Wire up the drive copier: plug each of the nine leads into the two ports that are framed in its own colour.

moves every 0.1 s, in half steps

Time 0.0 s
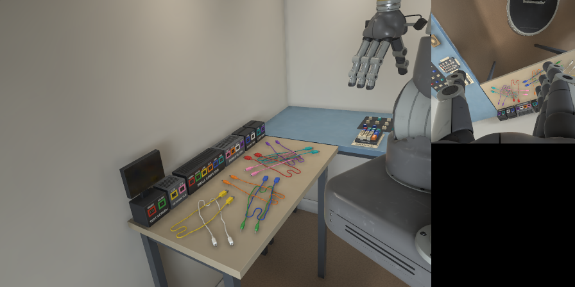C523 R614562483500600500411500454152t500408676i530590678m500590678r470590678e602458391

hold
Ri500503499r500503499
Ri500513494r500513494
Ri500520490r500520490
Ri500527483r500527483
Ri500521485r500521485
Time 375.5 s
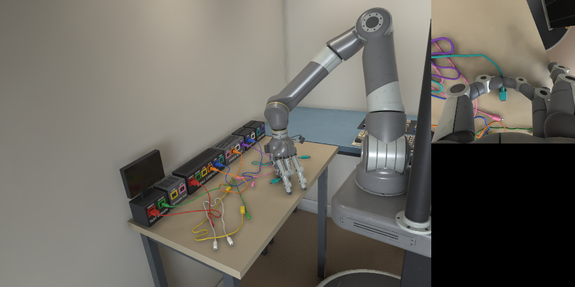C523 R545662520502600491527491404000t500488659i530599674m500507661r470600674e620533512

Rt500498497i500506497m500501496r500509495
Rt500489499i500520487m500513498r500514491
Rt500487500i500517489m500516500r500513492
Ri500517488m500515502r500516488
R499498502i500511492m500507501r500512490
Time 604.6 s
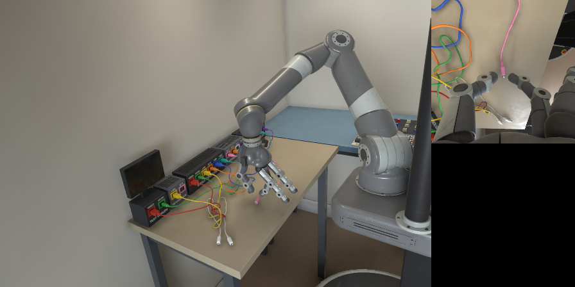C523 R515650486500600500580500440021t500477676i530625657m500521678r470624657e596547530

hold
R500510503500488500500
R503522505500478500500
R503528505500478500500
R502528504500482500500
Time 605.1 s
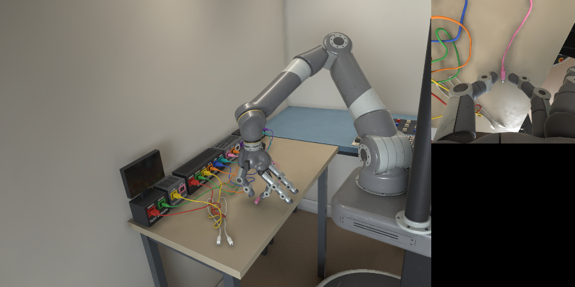C523 R515655487500600500588500452021t500477676i530625657m500521678r470624657e596549532

R502526501
R502522501
R500512500
R500506500500500500500
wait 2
Rt500504500m500495500
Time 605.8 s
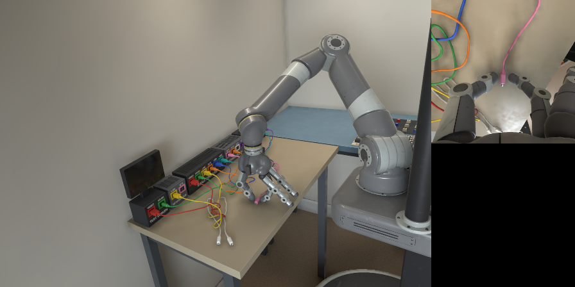C523 R515658487500600500589500455020t500477675i530625657m500521678r470624657e594551533

hold
Rm500495500
R503504500t500504500m500495500
Rt500504500m500495500
Rt500504500m500495500
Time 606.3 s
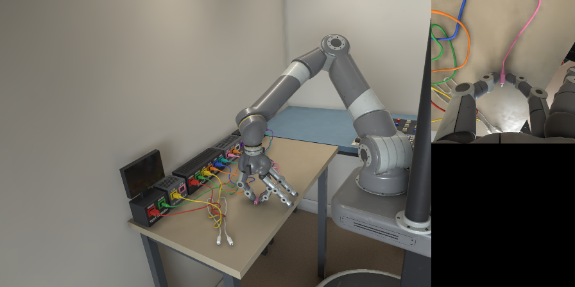C523 R515658487499600500589500455010t500481676i530625657m500514678r470624657e594551533

Rt500499500m500499500
Rt500509497i500498502m500486494r500497503
Rt500518491i500494505m500472485r500493506
Rt500525487i500492507m500464478
Rt500525488i500493506m500466480r500492506
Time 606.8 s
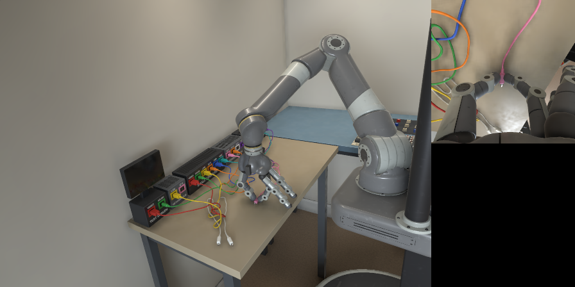C523 R515659487500600500589500455005t500483675i530619662m500511677r470618663e594551533

Ri500492506r500492506
Ri500491506r500492506
R500496500500502500500i500493505r500492505e500504503
R496480499500508500500i500492505r500492505e504498498
R487464497500518500500i500492505r500493504
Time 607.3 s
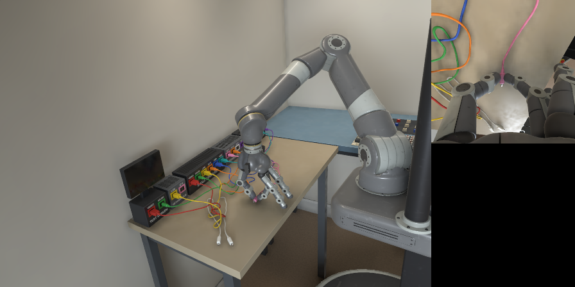C523 R515656487499600500587501451005t500483675i530607671m500511677r470606671e595551533

R471460495498534499500i500495503r500493504
R458462492500550497500i500496502r500494503
R453464491501558498500
R452464490500562500500i500497501r500496502e467486474
R448464491500562500500i500497501r500496502e468490476
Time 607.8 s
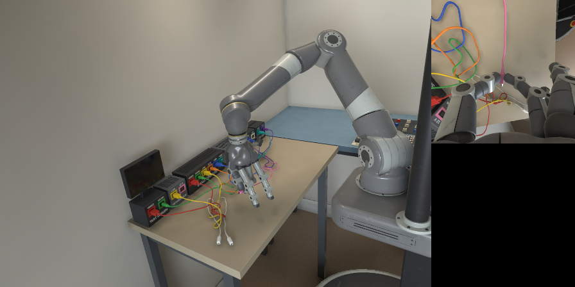C523 R503645485501600500551499414005t500483675i530600674m500511677r470598675e588546526

R443468495500564500500i500496502e463492476
R434474499496570499500i500496502
R423482507490576500500
R405496519483580502500
R397508525481578505500
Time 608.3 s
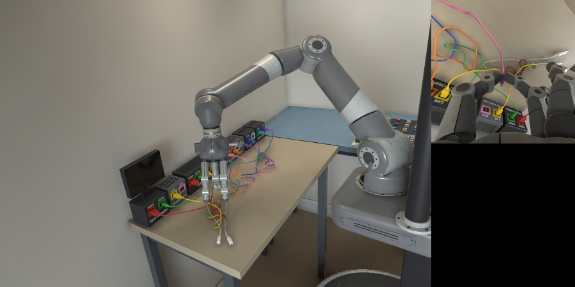C523 R480640487499600490481490402005t500483675i530596676m500511677r470596676e575548522

R403512527481572508500e457544522
R415514526484562507500
R428520529488544508500
R441522529494526508500
R459520526
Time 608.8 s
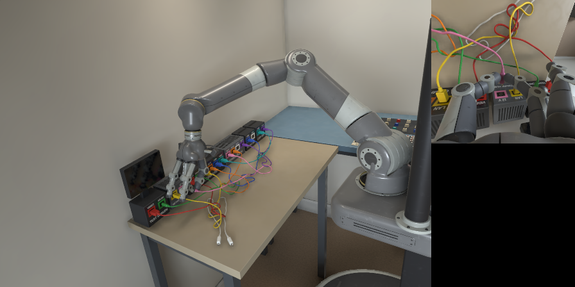C523 R459645494488598482442478421005t500483675i530596676m500511677r470596676e564558526

R475516518500502503500
R488508508
hold
hold
hold
Ri500505497r500505497
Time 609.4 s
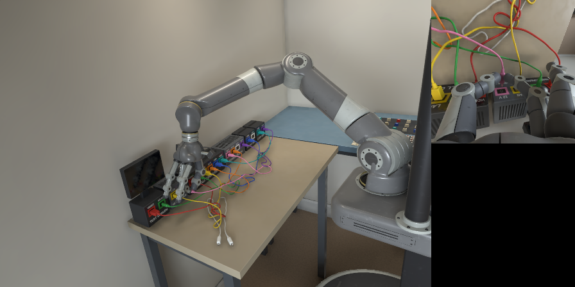C523 R457647496487598482442478422005t500483675i530596676m500511677r470596676e561560526

Ri500515491r500515491
Ri500515491r500515491
Ri500515491r500515491
Ri500514490r500514490
Ri500513490r500513490
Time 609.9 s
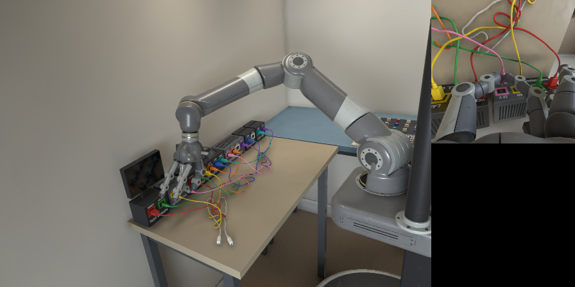C523 R457647496487598482442478421005t500483675i530616664m500511677r470616664e561560526

Ri500510491r500510491
Ri500506495
hold
hold
R496502505
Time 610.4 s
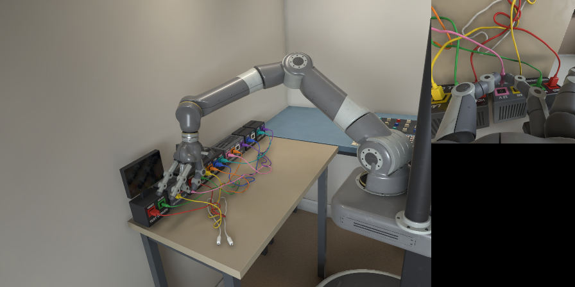C523 R457647496487598482442478421005t500483675i530627655m500511677r470626655e561560526

R491502508499498502500
R488504508
R488502508502498501500
hold
R499500502
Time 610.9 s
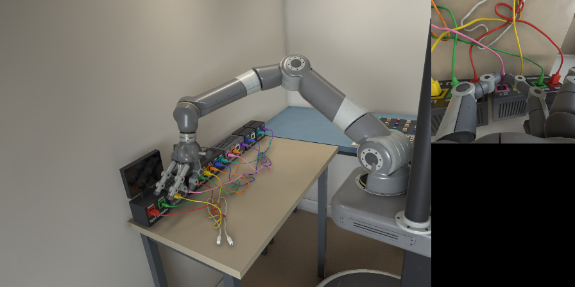C523 R454647498486597482444478420005t500483675i530626655m500511677r470626655e560562526

hold
hold
hold
R496498502
R493498505500498500500
hold
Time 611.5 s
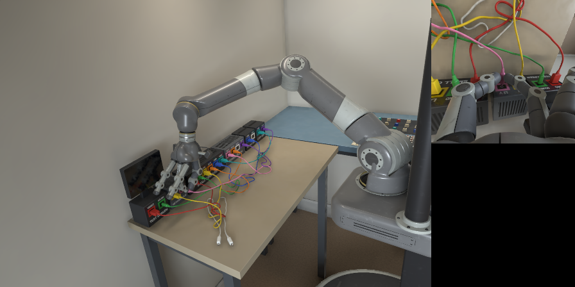C523 R454647498486597482444478420005t500483675i530626655m500511677r470626655e559562526

hold
hold
hold
hold
R499498502
R495500503500502500500
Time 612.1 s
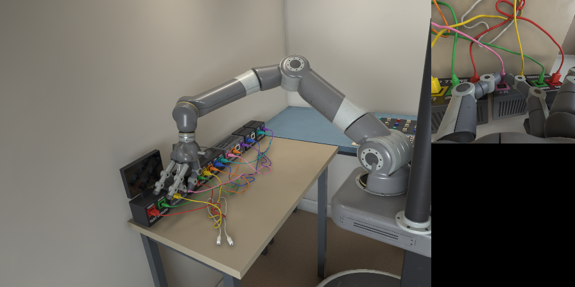C523 R454647498486597482444478420005t500483675i530626655m500511677r470626655e559562526

hold
hold
hold
hold
hold
R496500502500502500500
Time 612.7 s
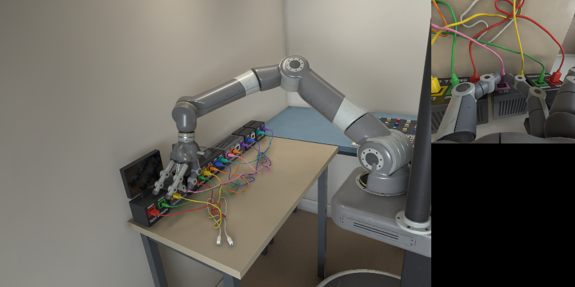C523 R453647499486597482444478421005t500483675i530626655m500511677r470626655e559563526

R493500505
R492500507500502500500
R492502507
R493502505
hold
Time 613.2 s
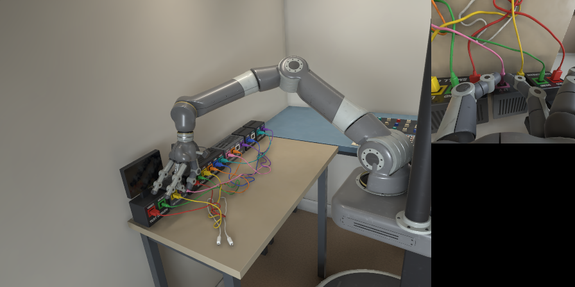C523 R452647499487597482442478421005t500483675i530626655m500511677r470626655e558563525

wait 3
R499500502t500512495m500482492
R502498501t500499500m500499500
Rt500499500m500501500
R501500498t500498500m500502500
R508504491503496497500m500502499
